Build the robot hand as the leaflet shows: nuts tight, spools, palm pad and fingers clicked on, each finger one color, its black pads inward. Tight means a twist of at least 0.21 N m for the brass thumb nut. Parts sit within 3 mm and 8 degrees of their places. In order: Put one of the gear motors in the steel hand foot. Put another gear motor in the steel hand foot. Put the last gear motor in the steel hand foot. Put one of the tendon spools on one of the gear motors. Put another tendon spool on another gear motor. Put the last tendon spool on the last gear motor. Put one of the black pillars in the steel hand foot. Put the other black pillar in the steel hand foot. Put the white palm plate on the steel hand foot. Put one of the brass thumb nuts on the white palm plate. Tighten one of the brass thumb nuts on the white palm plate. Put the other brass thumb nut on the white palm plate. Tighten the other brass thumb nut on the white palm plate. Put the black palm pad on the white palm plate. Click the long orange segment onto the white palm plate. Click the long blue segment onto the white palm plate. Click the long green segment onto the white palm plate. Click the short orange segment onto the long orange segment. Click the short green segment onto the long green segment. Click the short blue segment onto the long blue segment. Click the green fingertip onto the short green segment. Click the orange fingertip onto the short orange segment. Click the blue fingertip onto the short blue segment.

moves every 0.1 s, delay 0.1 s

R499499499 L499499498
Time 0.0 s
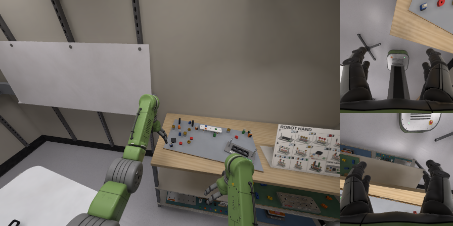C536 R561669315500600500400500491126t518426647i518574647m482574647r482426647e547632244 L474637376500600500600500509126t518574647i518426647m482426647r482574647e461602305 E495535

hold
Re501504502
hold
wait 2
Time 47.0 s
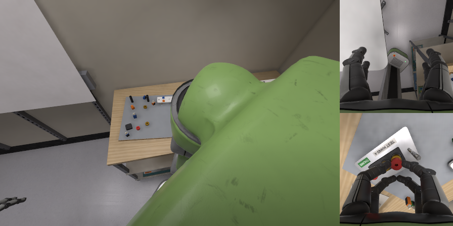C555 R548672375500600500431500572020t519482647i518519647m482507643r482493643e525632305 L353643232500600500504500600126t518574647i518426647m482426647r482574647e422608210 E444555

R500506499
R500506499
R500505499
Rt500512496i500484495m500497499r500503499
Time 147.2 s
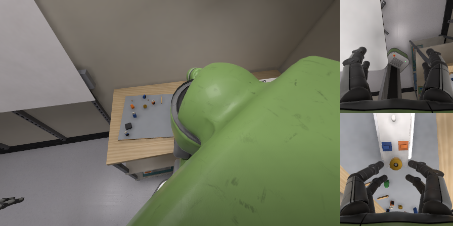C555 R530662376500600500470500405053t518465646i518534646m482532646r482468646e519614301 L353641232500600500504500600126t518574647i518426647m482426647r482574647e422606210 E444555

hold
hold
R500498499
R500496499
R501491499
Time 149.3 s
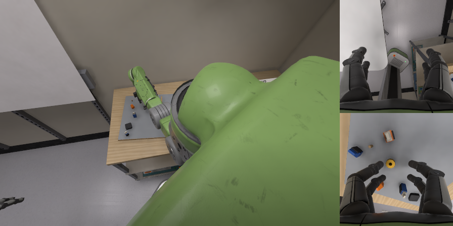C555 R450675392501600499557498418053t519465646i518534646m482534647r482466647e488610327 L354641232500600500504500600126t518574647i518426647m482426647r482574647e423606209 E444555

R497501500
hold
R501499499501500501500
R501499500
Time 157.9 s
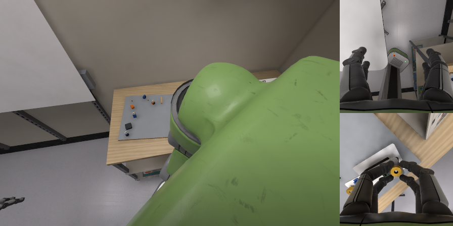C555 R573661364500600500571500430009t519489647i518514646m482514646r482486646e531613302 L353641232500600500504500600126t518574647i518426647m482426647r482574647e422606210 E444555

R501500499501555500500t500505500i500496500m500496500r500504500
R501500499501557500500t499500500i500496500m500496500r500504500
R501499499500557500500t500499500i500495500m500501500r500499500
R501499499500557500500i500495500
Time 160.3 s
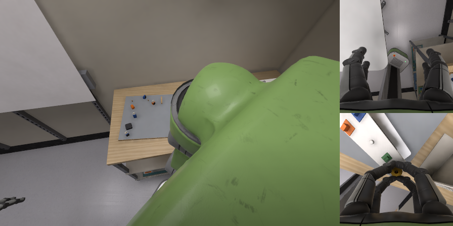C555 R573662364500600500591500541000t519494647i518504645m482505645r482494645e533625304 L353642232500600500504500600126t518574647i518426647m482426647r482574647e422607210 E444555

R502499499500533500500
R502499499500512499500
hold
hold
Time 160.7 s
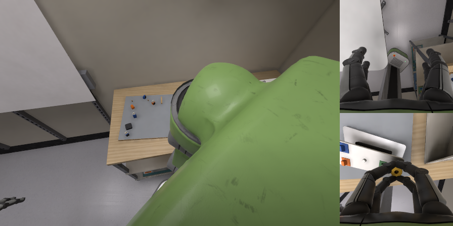C555 R573662364500600500600500502000t519494647i518504645m482506645r482494645e533627304 L353642232500600500504500600126t518574647i518426647m482426647r482574647e422607210 E444555

R502499499500498500500
R502499499500497500500t499510494i500487493m500487493r500513493
R502499499500496500500t499499498i500501499m500500499r500501499
R502499499500492500500t500492500i500510501m500509501r500492501
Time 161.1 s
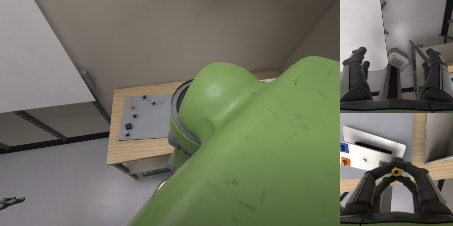C555 R573662364500600500600500504000t519494647i518504645m482505645r482494645e533626304 L353642232500600500504500600126t518574647i518426647m482426647r482574647e422607210 E444555

R502499499500473500500t500492500i500512502m500510502r500491501
R501499499500453500500t500493500i500512502m500511502r500490501
R500500499500443500500t500496500i500506501r500493501
R500499499500442500500t500499500i500501500m500502500r500498500
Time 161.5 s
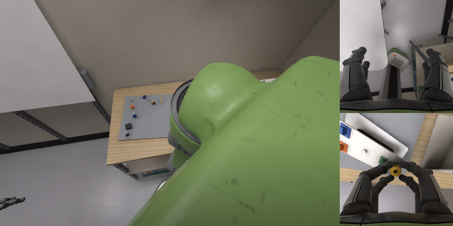C555 R573662364500600500592500540013t519485646i518515646m482514647r482485646e533625304 L353642232500600500504500600126t518574647i518426647m482426647r482574647e422607210 E444555

R500499499500442500500m500499500r500501500
R500500499500442501500r500502500
R501500499500442501500i500499500
R501499499500443500500
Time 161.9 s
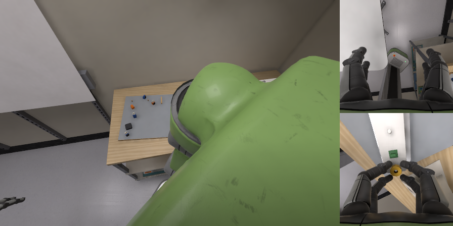C555 R573662364500600500518500598016t519484646i518516647m482516647r482484647e532620303 L353642232500600500504500600126t518574647i518426647m482426647r482574647e422607210 E444555

R501499499500443500500
R500500499500442500500
R500499499500442500500
R500499499500443500500
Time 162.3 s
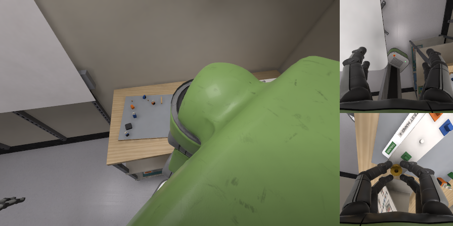C555 R573662364500600499438500578015t519484646i518516647m482515647r482485647e531617302 L353642232500600500504500600126t518574647i518426647m482426647r482574647e422607210 E444555

R500499498500443500500
R501499498501442500500
R501500499501442500500
R501500499500442500500
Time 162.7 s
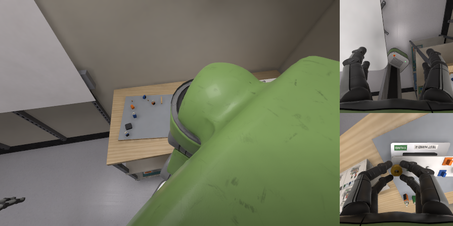C555 R573662364500600500400500504015t519484646i518516647m482515647r482485647e531613301 L353642232500600500504500600126t518574647i518426647m482426647r482574647e422607210 E444555

R500499499500443500500
R500499499500443500500e499496499
R500499499500442500500
R500500499500442500500e500499500
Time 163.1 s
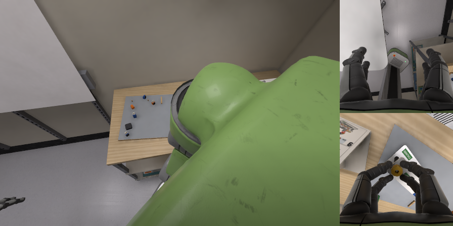C555 R573662364500600500431500427015t519484646i518516647m482515647r482485647e531610301 L353642232500600500504500600126t518574647i518426647m482426647r482574647e422607210 E444555

R501500499500442500500e500501500
R501499499500442500500e500501500
R501498499501442500500e500500500
R500499499501442500500
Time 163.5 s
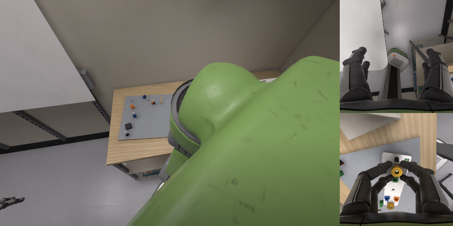C555 R573662364500600500511500401015t519484646i518516647m482515647r482485647e531610301 L353641232500600500504500600126t518574647i518426647m482426647r482574647e422606210 E444555

R500500499500442500500e500501500 Le500499500
R500500499500447500500
R501499499500466500500
hold
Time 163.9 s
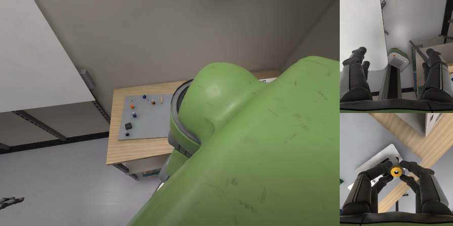C555 R573661364500600500578500438015t519484646i518516647m482515647r482485647e531609301 L353641232500600500504500600126t518574647i518426647m482426647r482574647e422605210 E444555

hold
hold
R500500499500502500500t500504500i500495500m500495500r500505500
R500500499500503500500
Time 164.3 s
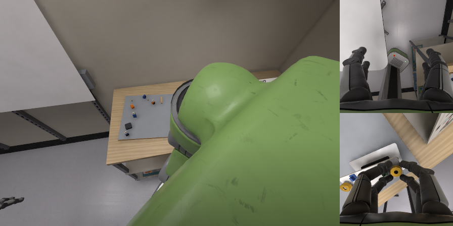C555 R573661364500600500581500441015t519485646i518515647m482515647r482485647e531609301 L353641232500600500504500600126t518574647i518426647m482426647r482574647e422606210 E444555

R500500499500503500500t500504500i500495500m500495500r500505500
R501499499500503500500t500504500i500495500m500494500
R501499499501504500500t500504501i500495500m500499500r500500499
R501499499501508500500t500504501i500495500
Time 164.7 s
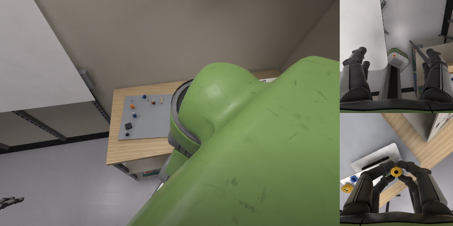C555 R573661364500600500578500437003t519490646i518509647m482511648r482488647e531609301 L353641232500600500504500600126t518574647i518426647m482426647r482574647e422606210 E444555

R501499499500526500500t500505500i500495500
R500500499500545500500t500505497i500492496m500489496r500509497
R500500499500555500500t500509495i500487493m500483493r500516494
R500500499500557501500t500513493i500481489m500477489r500520491
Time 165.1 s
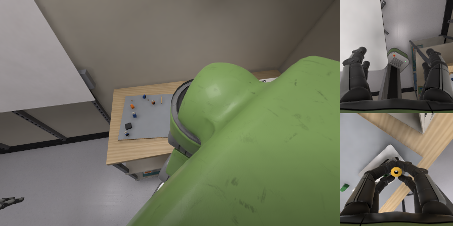C555 R573661364500600500541500409000t519493647i518505646m482509647r482490646e531612301 L353641232500600500504500600126t518574647i518426647m482426647r482574647e422606210 E444555

R500499499500557500500t499514493i500480489m500477488r500521490
R500499499500557500500t499514492i500479488m500477487
R501499499500557500500
R501499499500557500500r500520490
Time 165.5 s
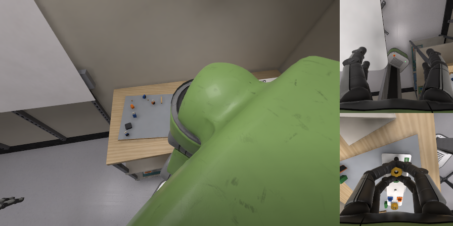C555 R573661364500600500459500409000t519494646i518505646m482507646r482493645e531617302 L353641232500600500504500600126t518574647i518426647m482426647r482574647e422606210 E444555

R501499499500557500500m500478488
R501499500500557500500
R501499499500558500500
R501499499500558500500e501503501
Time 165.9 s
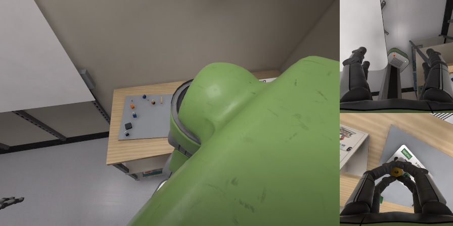C555 R573661364500600500404500471000t519494646i518505646m482507646r482493645e532621303 L353641232500600500504500600126t518574647i518426647m482426647r482574647e422606210 E444555

R501499500500557500500
R501499500500557500500e501500501
R501499499500557500500
R501499499500557500500m500478488e501500501
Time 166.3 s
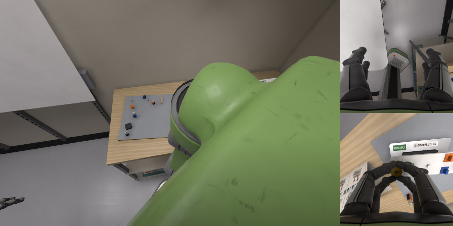C555 R573662364500600500415500553000t519494646i518505646m482507646r482493645e532623304 L353642232500600500504500600126t518574647i518426647m482426647r482574647e422606210 E444555

R501499499500557500500
R501499499500557500500
R501499499500557500500
R501499499500557500500
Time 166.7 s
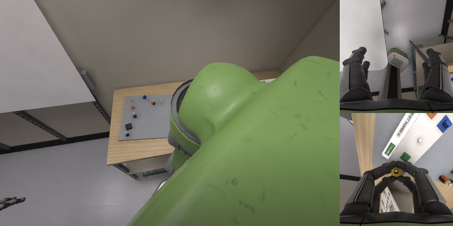C555 R573663364500600499483501599000t519494646i518505646m482506646r482493645e533626304 L353642232500600500504500600126t518574647i518426647m482426647r482574647e422607210 E444555

R501499499500557500500
R501499499500557500500
R501499499500557500500
R501499499500557500500
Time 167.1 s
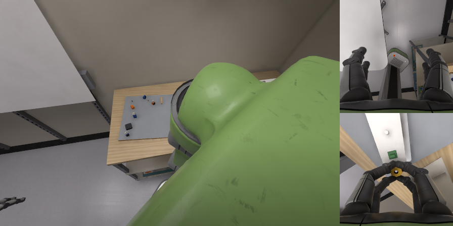C555 R573663364500600499563501578000t519494646i518505646m482506646r482493645e533628305 L353642232500600500504500600126t518574647i518426647m482426647r482574647e422607210 E444555

R501499499501557500500
R501499499501554499500
R501499499500534500500
hold
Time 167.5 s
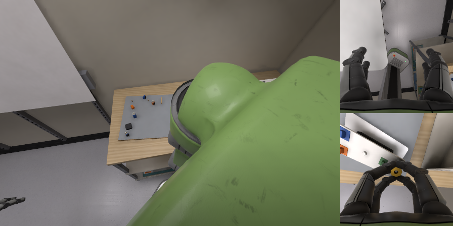C555 R573663364500600500600500510000t519494646i518505646m482506646r482493645e533628305 L353642232500600500504500600126t518574647i518426647m482426647r482574647e422607210 E444555

R500498499500502500500t499512494i500482491m500482491r500517492
Rt499510495i500485492m500484492r500514493
Ri500486493m500485493r500513494
Rt499509496m500486493
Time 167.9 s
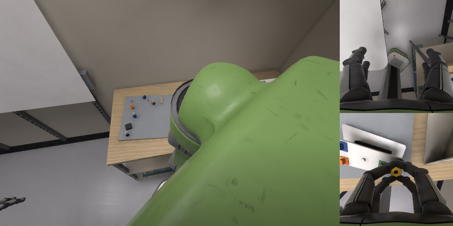C555 R573663364500600500600500505000t519494646i518505646m482506646r482493645e533628305 L353642232500600500504500600126t518574647i518426647m482426647r482574647e422607210 E444555

R500499499500498500500t499505497i500491495m500491495r500508496
R501499499500497500500t499497500i500502499m500501499r500499500
R501499499500497500500t499492501i500509501m500509501r500493501
R501499499500493500500t499491501i500510501m500510501r500492501
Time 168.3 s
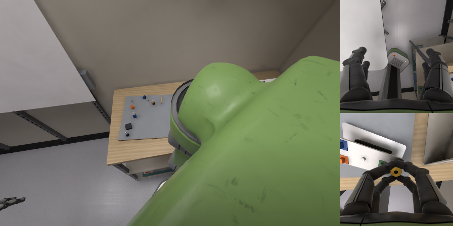C555 R573663364500600500600500509001t519490646i518508646m482508646r482490646e533628305 L353642232500600500504500600126t518574647i518426647m482426647r482574647e422607210 E444555

R500499499500474500500t500492501i500510501m500510501r500493501
R500500499500454500500t500497500i500505500m500504500r500495500
R501500499500445500500i500501500m500501500r500499500
R501499499500443500500t500501500m500499500r500501500
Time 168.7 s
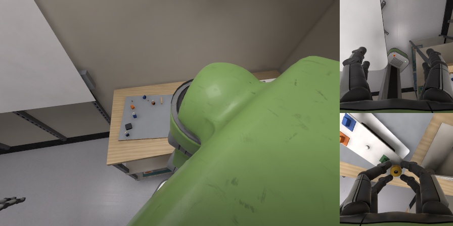C555 R573663364500600500579500561017t518484647i518516647m482516647r482483646e533626304 L353642232500600500504500600126t518574647i518426647m482426647r482574647e422607210 E444555

R500499498500443500500t500501500i500499500
R500499498500443501500
R500499499500443501500
R501500499500443500500
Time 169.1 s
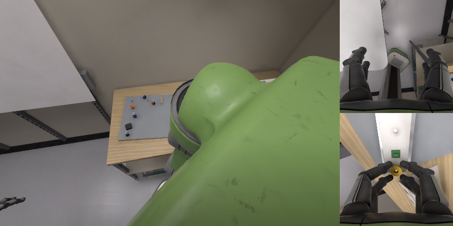C555 R573663364500600499506501600015t518484647i518516646m482516647r482485647e532622303 L353642232500600500504500600126t518574647i518426647m482426647r482574647e422607210 E444555

R501500499500443500500
R500499499500443500500
R500499499500443500500
R500499499500443500500
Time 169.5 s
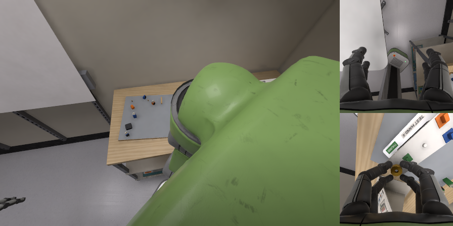C555 R573663364500600499429501570015t518485647i518515646m482516647r482485647e531619302 L353642232500600500504500600126t518574647i518426647m482426647r482574647e422607210 E444555

R500499499500443500500
R501500499500443500500
R501499499501443500500
R500499499501443500500
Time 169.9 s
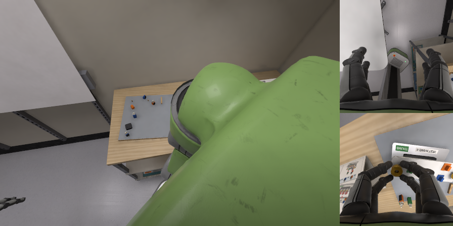C555 R573663364500600500400500493015t518485647i518515646m482516647r482485647e531615302 L353642232500600500504500600126t518574647i518426647m482426647r482574647e422607210 E444555

R500499499500443500500
R500500499500443500500
R501499499500443500500
R501499499500443500500
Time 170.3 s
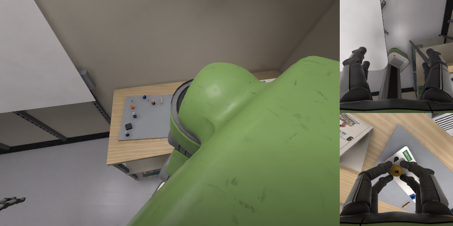C555 R573663364500600500439500421015t518485647i518515646m482516647r482485647e531611301 L353642232500600500504500600126t518574647i518426647m482426647r482574647e422607210 E444555

R501499499500442500500e500497499
R501500499500443500500e500502499
R500500499500443500500
R500499499500442500500
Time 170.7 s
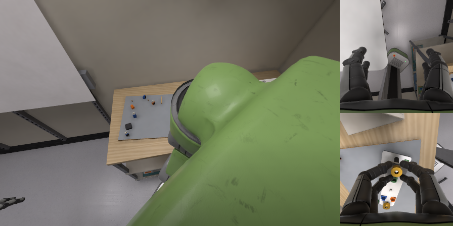C555 R573662364500600500520500402015t518485647i518515646m482516647r482485647e530609301 L353642232500600500504500600126t518574647i518426647m482426647r482574647e422606210 E444555

R501499498501443500500
R501499499501443500500
R500499499500443500500
R500499499500447500500
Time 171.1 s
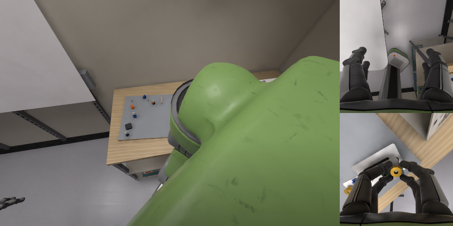C555 R573662364500600500587500450015t518485647i518515646m482516647r482485647e530606301 L353642232500600500504500600126t518574647i518426647m482426647r482574647e422606210 E444555

R501500499500466500500
hold
R501499499
hold
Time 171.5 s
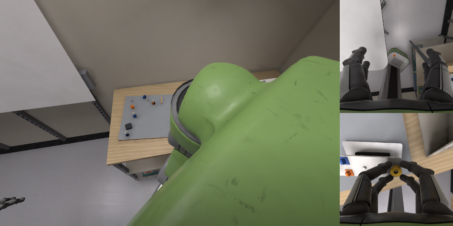C555 R573662364500600500598500478015t518485647i518515646m482516647r482485647e530604300 L353642232500600500504500600126t518574647i518426647m482426647r482574647e422606210 E444555

Rt500503500i500498500m500497500r500503500
R500499499500501500500t500505500i500495500m500495500r500505500
R500499499500503500500t500505500m500495500r500505500
R500499499500504500500t500505500i500495500m500495500r500505500e500506500 Le500499500
R500500499500504500500t500505500i500495500m500494500r500505500e501508500 Le500498500
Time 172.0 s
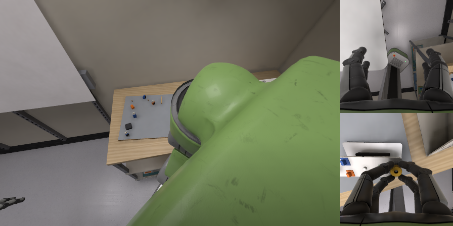C555 R573662364500600500597500475005t518490647i518511647m482511647r482489647e530605301 L353641232500600500504500600126t518574647i518426647m482426647r482574647e422606210 E444555

R501500499500503500500t500500499i500495500m500499500r500506500
R501500499500507501500t500499499i500495500
R501500499500525501500t500506498i500494498m500492497r500507497
R501500499500545500500t500513495i500487493m500483492r500515492
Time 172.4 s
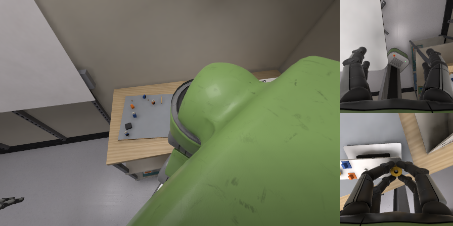C555 R573661364499600500591501458000t518491646i518506647m482510647r482493647e531606301 L353641232500600500504500600126t518574647i518426647m482426647r482574647e422605210 E444555

R501500499500555499500t500517492i500480488m500476487r500521487
R501499499500556500500t500516492i500480488m500477488r500521488
R501498499500556500500
R501498499500557500500
